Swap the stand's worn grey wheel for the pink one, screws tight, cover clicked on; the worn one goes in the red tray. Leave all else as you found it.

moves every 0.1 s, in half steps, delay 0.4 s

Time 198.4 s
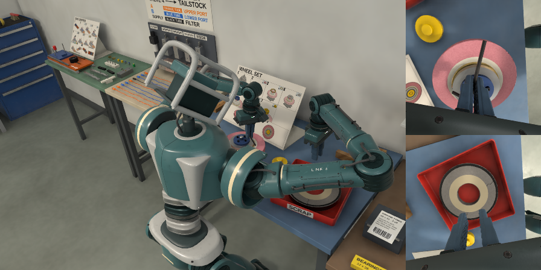C535 R577700486500600501429500430020e588651411 L524710540491600503405492470005e466657583

hold
L501502503501496503500
L502502504500492504500
L502502504500490504500
L502502504501488503500
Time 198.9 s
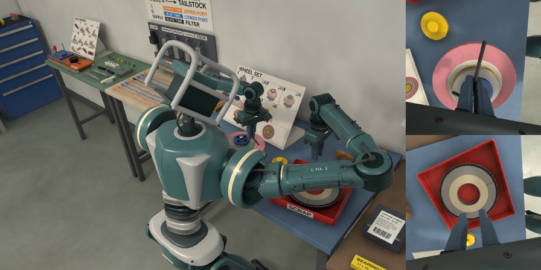C535 R577700486500600501429500430020e588651411 L525710540491600502408493462005e467656582

L502504504501490503500
L502504504500490504500
L502502504500490504500
L502502504501490503500
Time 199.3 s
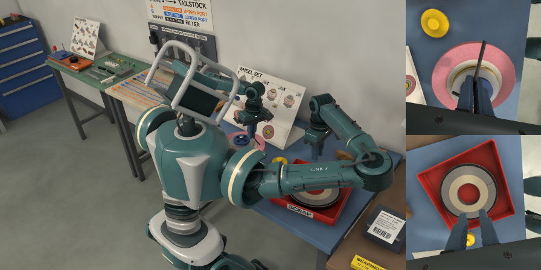C535 R577700486500600501429500430020e588651411 L525711541488599502410490456005e468656582

L502502501501496503500
L500504500501502503500
L498504499500504500500
L497502498500506500500
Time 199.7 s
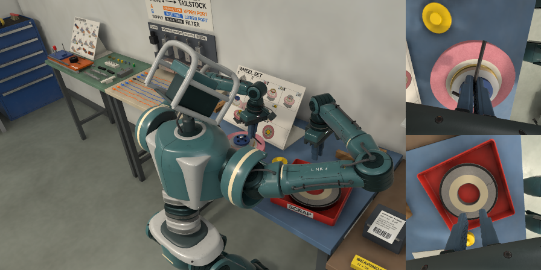C535 R577700486500600501429500430020e588651411 L526711542486599501415488450005e469656581

L497502501500506500500
L498504499500506500500
L498504499500506500500
L498502499500506500500
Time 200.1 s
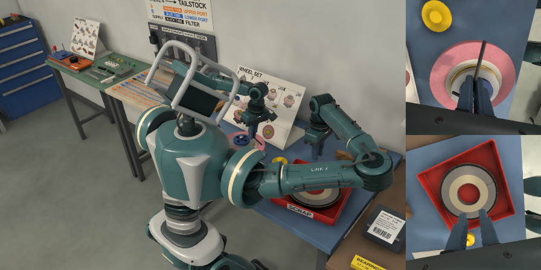C535 R577700486500600501429500430020e588651411 L525712541485599501414487450005e470657581

L497502498500506500500
L497502498500506500500
L498502499500506500500
L498504499500506500500
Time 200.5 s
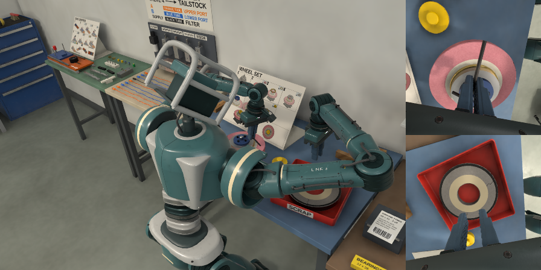C535 R577700486500600501429500430020e588651411 L525713541484599502412487454005e470657581

L500502500
hold
hold
L499500502
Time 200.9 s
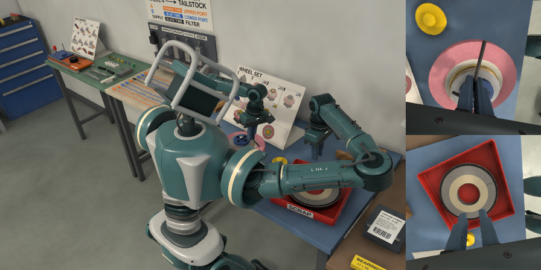C535 R577700486500600501429500430020e588651411 L524713541485599503410487459005e470658581

hold
L497500501
L497500498
L499500497
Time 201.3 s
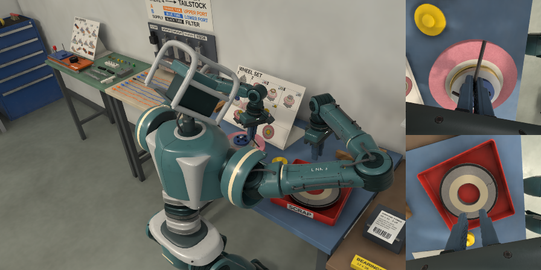C535 R577700486500600501429500430020e588651411 L524714541485599503410487459005e469658581

hold
hold
hold
L501500498
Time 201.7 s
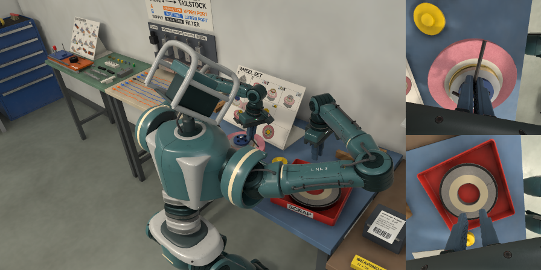C535 R577700486500600501429500430020e588651411 L524714541485599503410487459005e469658582

hold
L503500499
L502500501
L501500503
hold
L501500503500498500500
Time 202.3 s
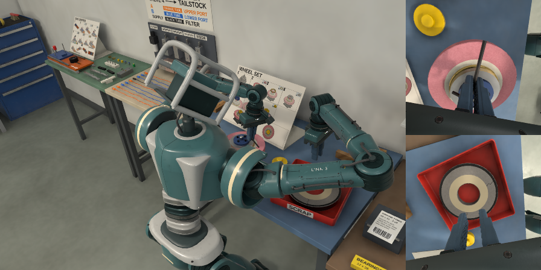C535 R577700486500600501429500430020e588651411 L524714541485599503410487459005e470658581

L502500501500494500500
L502500501500494500500
L502500501500494500500
L502500501500494500500
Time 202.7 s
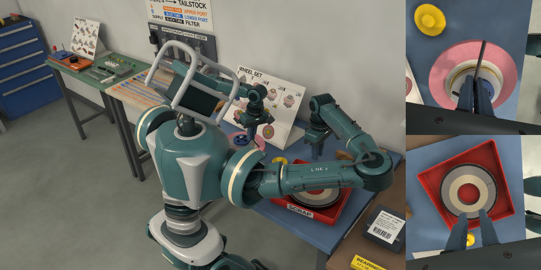C535 R577700486500600501429500430020e588651411 L524714541485599503410487459005e470658581

L502500501500494500500
L503502502500494500500
L503502502500494500500
L503500499500494500500
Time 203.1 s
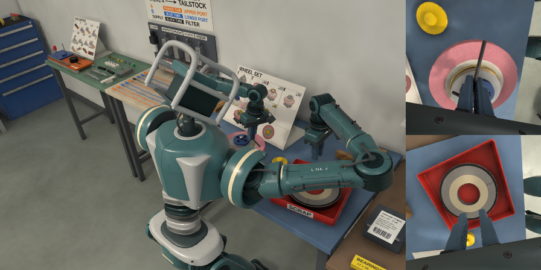C535 R577700486500600501429500430020e588651411 L525714541484599502411487455005e470658581

L503500499500494500500
L502500501500494500500
hold
L498500499500506500500
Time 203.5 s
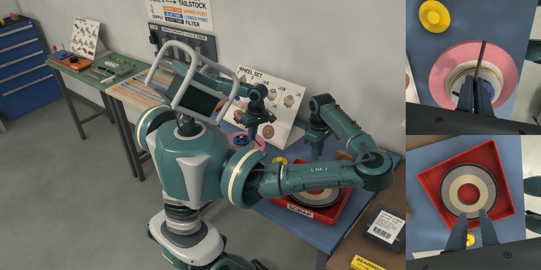C535 R577700486500600501429500430020e588651411 L525714542484599502414487451005e470658581

L495500497500516500500e497494501
L491500495500520500500
L492500498500520500500
L492500498500518500500
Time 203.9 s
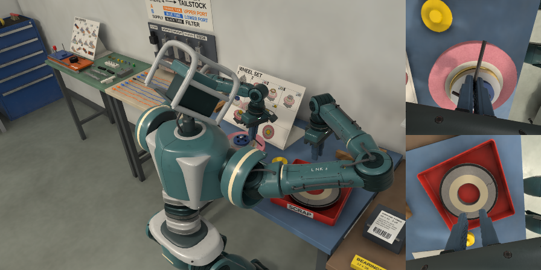C535 R577700486500600501429500430020e588651411 L526714542484599501415487448005e470658581

L492500498500518500500
L492500498500520500500
L490500497500522500500
L489500498500522500500
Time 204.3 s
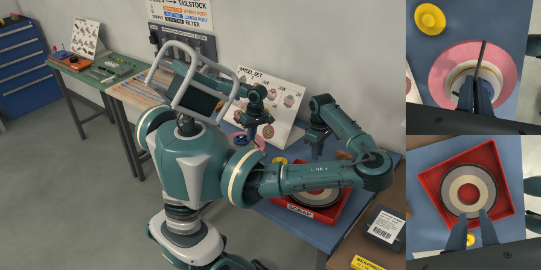C535 R577700486500600501429500430020e588651411 L524714541485599503409487462005e469658581

L491500499500520500500
L496500500500512500500
L498500499500504500500
hold
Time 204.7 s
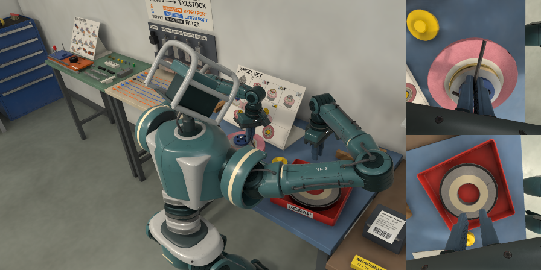C535 R577700486500600501429500430020e588651411 L522714540485599506404487474005e469658582

hold
L496500500500514500500
L488500500500528500500e491494504
L486500501500532500500e487494506
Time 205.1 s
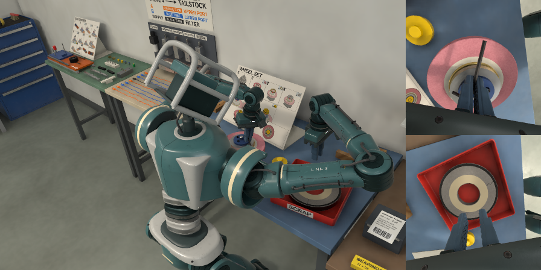C535 R577700486500600501429500430020e588651411 L521714540486599507402487484005e468658582

L487500502500528500500e491498504
L493500500500516500500
L498500499500506500500
hold
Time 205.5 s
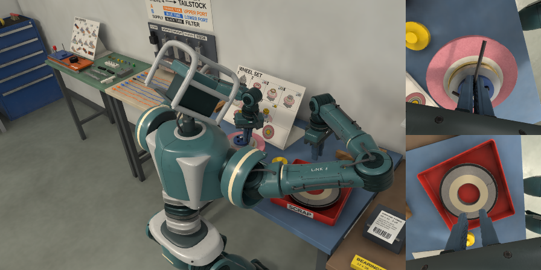C535 R577700486500600501429500430020e588651411 L519714540487599509401487501005e467657583

hold
L495500501500514500500
L487500502500526500500
L486500503498530499500
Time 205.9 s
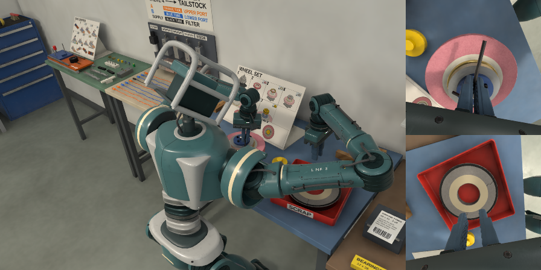C535 R577700486500600501429500430020e588651411 L518714540488599510401487508005e466657583

L488500504498530499500
L492500502500518500500
hold
hold
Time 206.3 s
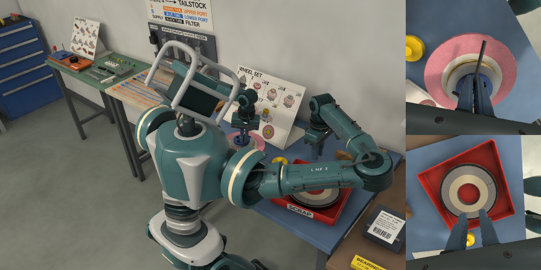C535 R577700486500600501429500430020e588651411 L517714541489599512403487521005e465657583

hold
L496500502500514500500
L490500505500528500500
L487500506500532500500
L490500505500528500500
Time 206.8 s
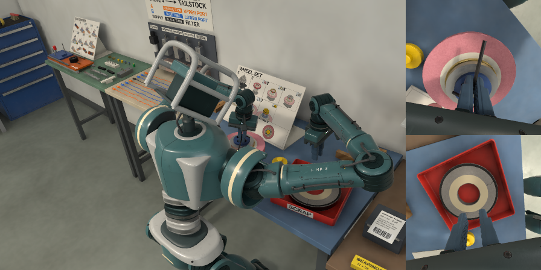C535 R577700486500600501429500430020e588651411 L515714541491599513406487532005e463658584

L493500503500518500500
hold
hold
L495500504500512500500e492492502
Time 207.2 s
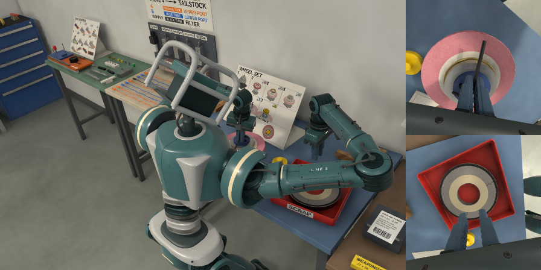C535 R577700486500600501429500430020e588651411 L513714542493599514413487547005e461658585

L490500508500526500500
L489500510500532500500
L492500509498530499500
L495500504498518499500
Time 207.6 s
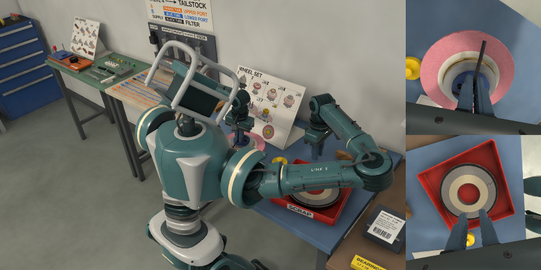C535 R577700486500600501429500430020e588651411 L513714542494599515417487555005e459658586

hold
hold
hold
L497500505500514500500
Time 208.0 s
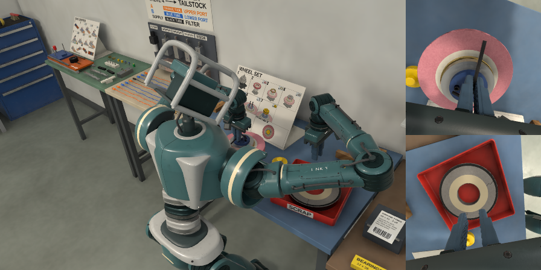C535 R577700486500600501429500430020e588651411 L510714544498599515431487572005e455658587

L494500510500526500500
L491500511500530500500
L492500509500530500500
L496500507500518500500
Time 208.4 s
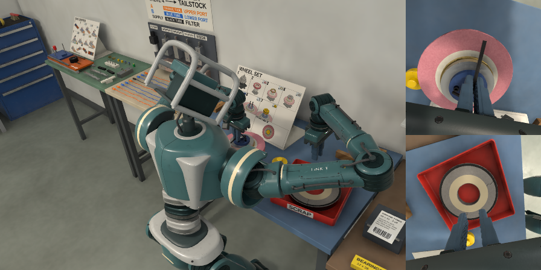C535 R577700486500600501429500430020e588651411 L510714545498599515433487573005e455658587

hold
hold
hold
L498498503500514500500
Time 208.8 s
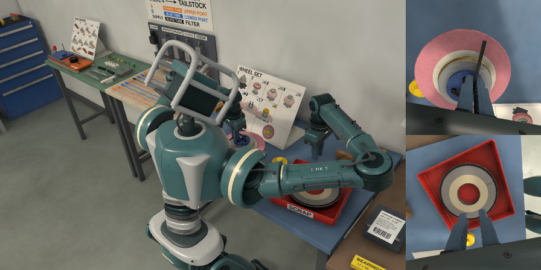C535 R577700486500600501429500430020e588651411 L509714547501599516451487586005e451659588

L497498510501528498500
L494500513501532498500
L496500514500528500500
L498500508500518500500
hold
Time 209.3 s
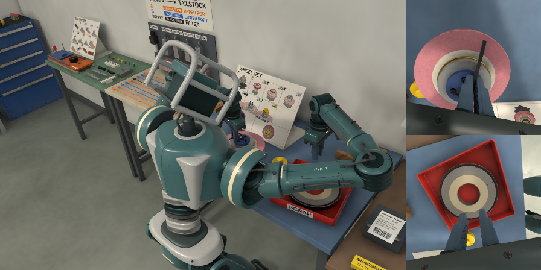C535 R577700486500600501429500430020e588651411 L509714547502599516455487588005e450659589

hold
hold
L502500497499492502500
L501500494499486502500e511494497
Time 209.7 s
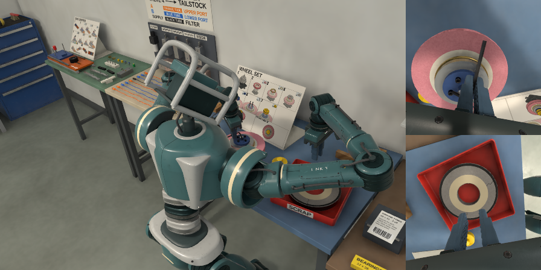C535 R577700486500600501429500430020e588651411 L508714550506599515474487596005e446660589

L500492496500490500500
L501484498500494500500
L504482500500488500500
L509484501500476500500
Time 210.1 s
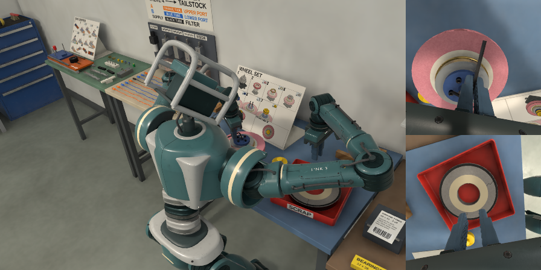C535 R577700486500600501429500430020e588651411 L508714549504599515470487595005e446660589

L514490499500460500500
L518496497500446500500
L518500497500440500500e532488489
L520500498502440501500
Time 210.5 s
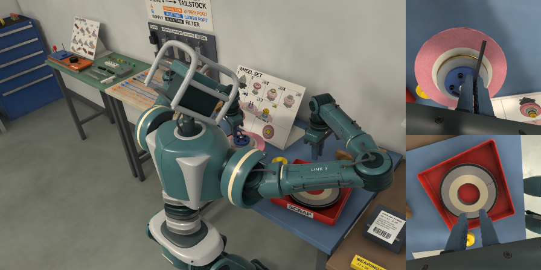C535 R577700486500600501429500430020e588651411 L509711549503599516459487590005e449658589

L521500496502440501500
L521500496500440500500
L521502496500440500500
L521502496500440500500
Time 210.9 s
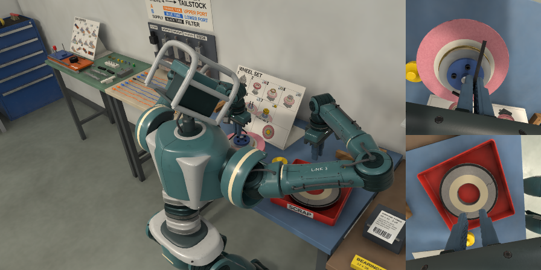C535 R577700486500600501429500430020e588651411 L513710548496599515424487564005e455656587

L521500496500438500500
L519498495500438500500e520494491
L521500496500440500500e517492491
L522500495500440500500
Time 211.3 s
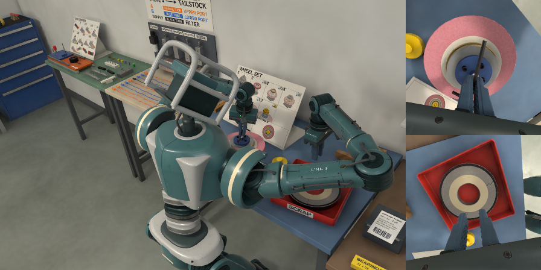C535 R577700486500600501429500430020e588651411 L517710548490599512405487529005e460656585

L522500495500440500500
L522500495500440500500
L522500495500440500500
L522500495500440500500
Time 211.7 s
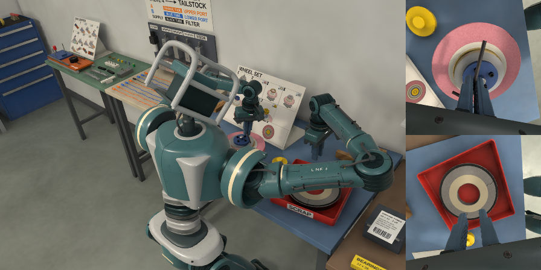C535 R577700486500600501429500430020e588651411 L522710546486599506404487476005e465655583

L521500496502442501500e511492493
L518500497500450500500
L513500498500470500500
hold
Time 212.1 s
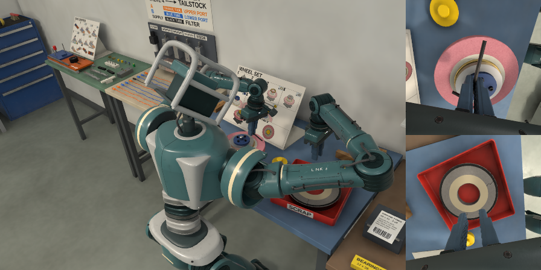C535 R577700486500600501429500430020e588651411 L527710545485599499421487440005e468655582

hold
hold
L502500501500496500500
L503502502500490500500
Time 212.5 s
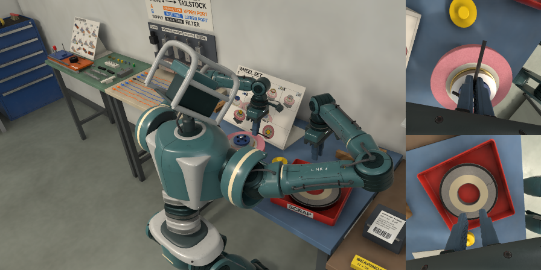C535 R577700486500600501429500430020e588651411 L530711545485599495443487419005e470655581

L504504505500490500500
L504504505500490500500
L503504502
L500504500500500500500
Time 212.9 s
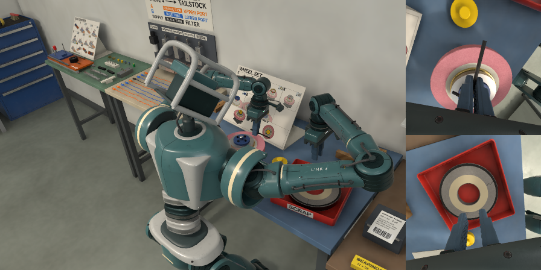C535 R577700486500600501429500430020e588651411 L530711545485599495445488418005e470655581

L498504499500504500500
L498504499500506500500
L499502497500506500500
L498502496500506500500
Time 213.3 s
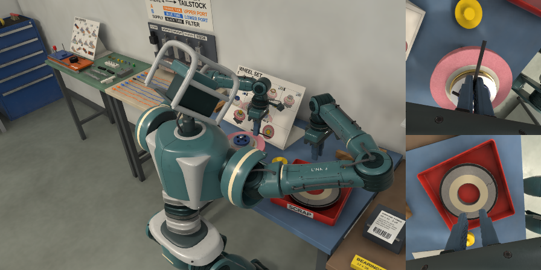C535 R577700486500600501429500430020e588651411 L531712545486599494449487415005e470655581

L498502496500506500500
L498504499500506500500
L498504499500506500500
L499502497500506500500
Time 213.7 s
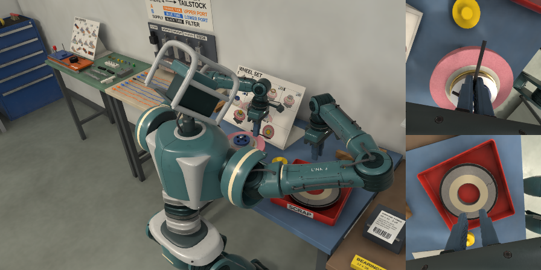C535 R577700486500600501429500430020e588651411 L530712545485599494446487417005e470656581

L499502497500506500500
L499502497500506500500
hold
L500500500
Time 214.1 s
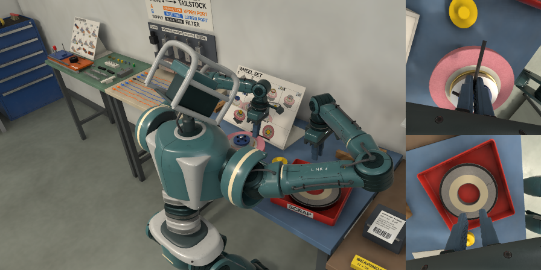C535 R577700486500600501429500430020e588651411 L530713545485599495441487420005e470656581

hold
L499500502
hold
L498500499
hold
L499500497
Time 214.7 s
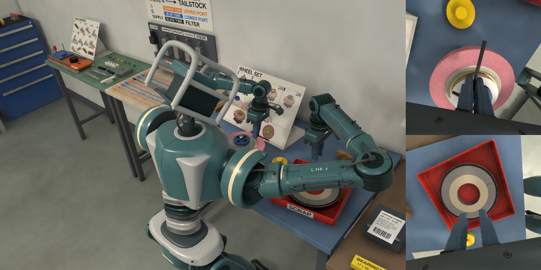C535 R577700486500600501429500430020e588651411 L530713544485599496439487422005e470656581

hold
L501500498
hold
hold
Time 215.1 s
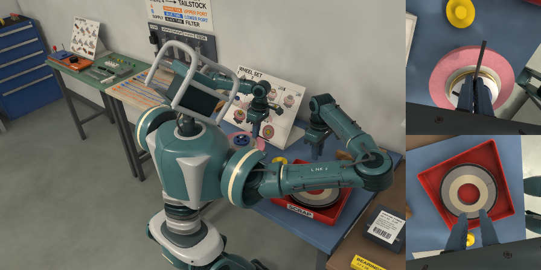C535 R577700486500600501429500430020e588651411 L530713544485599496439487421005e470656581

hold
L502500501
hold
L502500501
L501500503
L501500503500498500500
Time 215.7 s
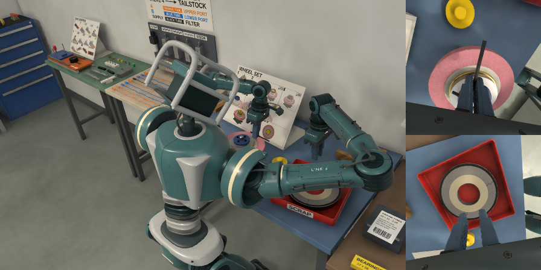C535 R577700486500600501429500430020e588651411 L530713544485599496439487421005e470657581

L501500503500496500500
L501500503500494500500
L501502503500494500500
L502502501500494500500
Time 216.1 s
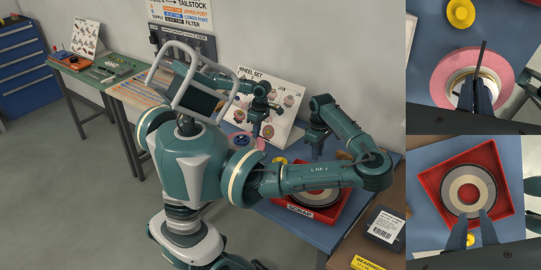C535 R577700486500600501429500430020e588651411 L530713544485599496440487421005e471657581

L502500501500494500500
L501500503500494500500
L501500503500494500500
L501502503500494500500
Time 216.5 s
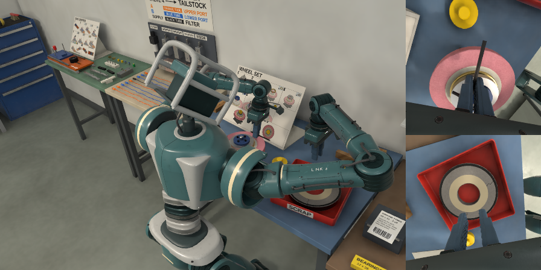C535 R577700486500600501429500430020e588651411 L530714545485599495444487418005e470657581

L502502501500494500500
L501500503500494500500
L502500501500496500500
L499500497500506500500
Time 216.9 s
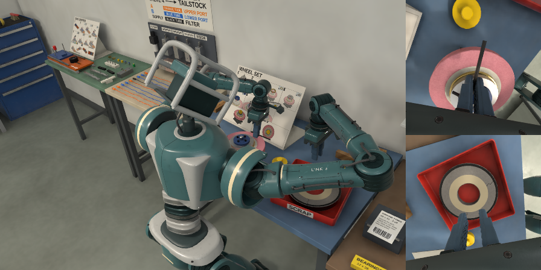C535 R577700486500600501429500430020e588651411 L531714545485599494447487416005e470657581

L495500492500516500500
L495500492500520500500e501494498
L494500494500520500500
L494500494500518500500
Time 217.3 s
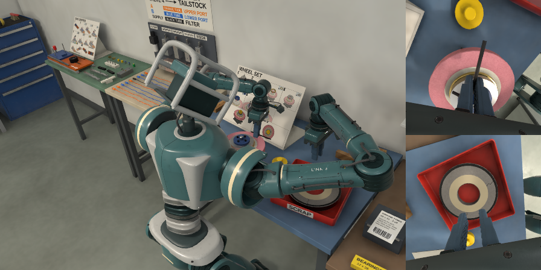C535 R577700486500600501429500430020e588651411 L531714545486599494448487416005e470657581

L494500494500518500500
L493500491500520500500
L493500491500522500500
L492500493500522500500
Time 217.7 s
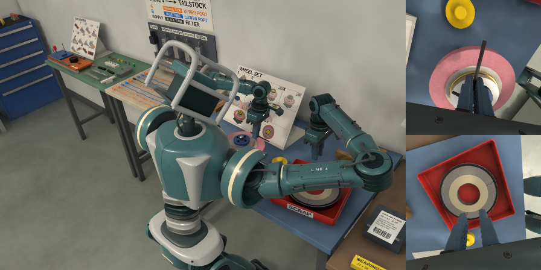C535 R577700486500600501429500430020e588651411 L530714544485599496437487423005e470656581

L491500495500520500500
L495500497500512500500
hold
hold
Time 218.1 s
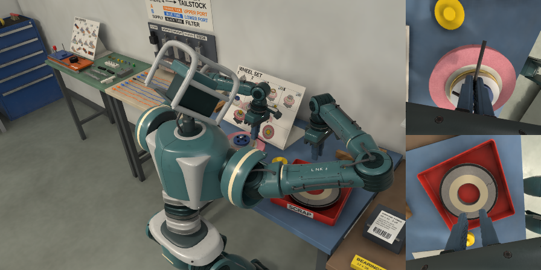C535 R577700486500600501429500430020e588651411 L528714542484599498426487434005e471657581

L495500497500514500500
L488500493500528500500
L486500492500532500500e497494501
L488500493500528500500
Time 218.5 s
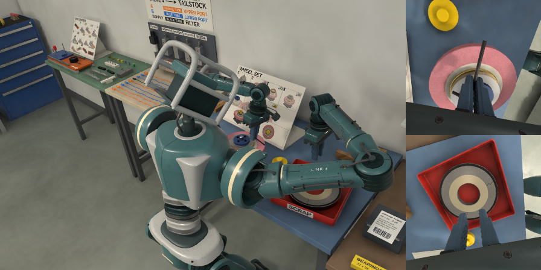C535 R577700486500600501429500430020e588651411 L527714542484599500421487440005e471657581

L495498497500518500500
hold
L500500500
hold
